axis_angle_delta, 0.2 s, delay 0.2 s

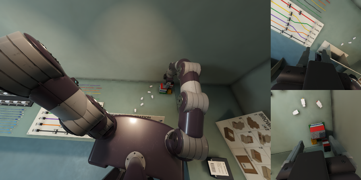R 578 -165 155, 1 -1 -100, 99 12 1, 88. L 201 418 403, 0 0 -100, 49 -87 0, 42. Base. Head 12 60. Camera 8 15 926, 49 10 -87, 21 -98 0

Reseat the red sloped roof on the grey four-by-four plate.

right position: -3.3 -0.5 2.2; rotation: -0.02 1.00 0.00 0.5
left position: 0.0 0.0 0.0
